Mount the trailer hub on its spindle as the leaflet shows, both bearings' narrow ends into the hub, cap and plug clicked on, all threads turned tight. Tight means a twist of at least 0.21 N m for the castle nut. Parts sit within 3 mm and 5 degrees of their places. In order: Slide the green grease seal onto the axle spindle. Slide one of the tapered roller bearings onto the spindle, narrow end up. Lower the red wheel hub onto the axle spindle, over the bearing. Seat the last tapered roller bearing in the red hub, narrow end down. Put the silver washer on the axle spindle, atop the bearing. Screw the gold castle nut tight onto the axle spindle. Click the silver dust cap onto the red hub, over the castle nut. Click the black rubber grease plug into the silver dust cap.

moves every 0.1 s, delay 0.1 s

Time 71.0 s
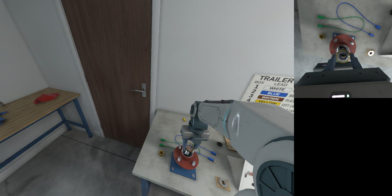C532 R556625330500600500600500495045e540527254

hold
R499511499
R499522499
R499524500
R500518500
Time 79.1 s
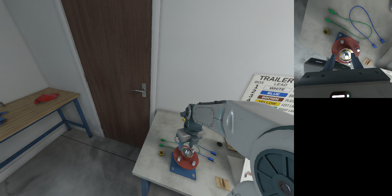C532 R550628333500600500596500528050e542527258

R456523524500484500497
R462533520500487501500
R469541517500489501500
R479546512500492500500
R488545506501495500500
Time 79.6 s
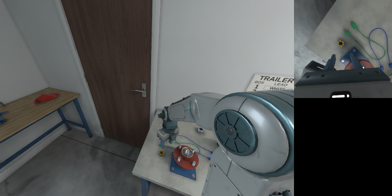C532 R529642345500600500585500553047e541529278

R494536502
R498524500
R500512500
R501504500500500500500
hold
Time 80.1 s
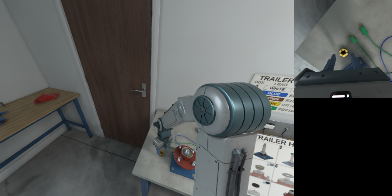C532 R525658346500600500583500556047e540533292

hold
R500509500e504503510
R501518501e503506518
R501521502e501508519
R500516501e499507514
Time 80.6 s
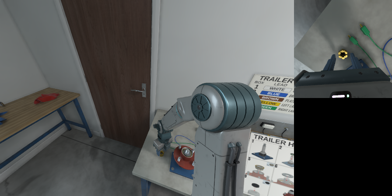C532 R526663347500600500583500556047e541535296

R500509500
R501503500500500500460
R501500500500500500460
R500500500500500500460
hold
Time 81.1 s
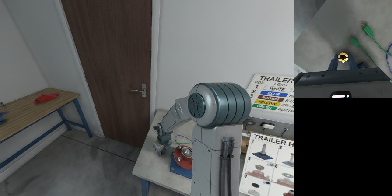C532 R526667347500600500582500557029e541536300

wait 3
R501488499500493500500
R501475498500485500500
R503462494500476501500
R505455489500470501500
R508455481500467500500
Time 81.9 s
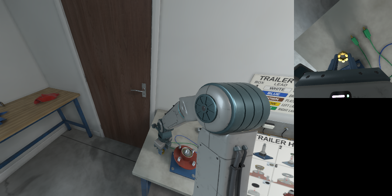C532 R526658346500600500569500572029e543533291

R511460473500465500500
R516465471500464500500
R521469471500464500500
R526470478500464500500
R531471485500464500500
